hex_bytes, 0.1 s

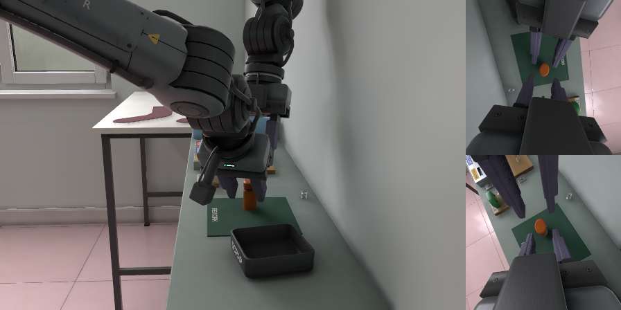R 23 245 669, 20 76 61, 95 0 -30, 37. L 37 207 721, -11 94 -33, -95 0 30, 36. Base. Camera 1110, 0 27 96, 100 0 0

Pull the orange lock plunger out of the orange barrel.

8078048677F08038209BD8118008677FD80280B9CB800800800
